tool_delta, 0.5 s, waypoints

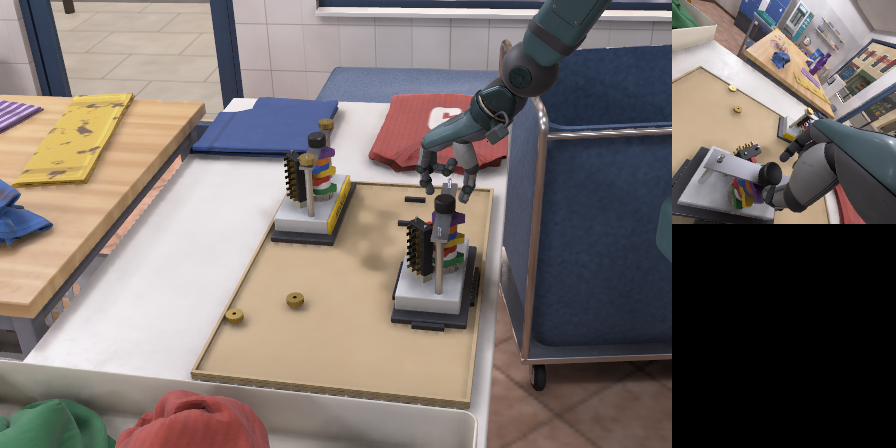R 136 620 1114, 0 100 0, -84 0 54, 25, tips 15 19 124, 15 75 126, 6 43 74. Base. Camera 805, -3 52 86, 100 5 0

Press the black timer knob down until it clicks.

R500502516500500500501t500500500i500500500m500500500 B500500500
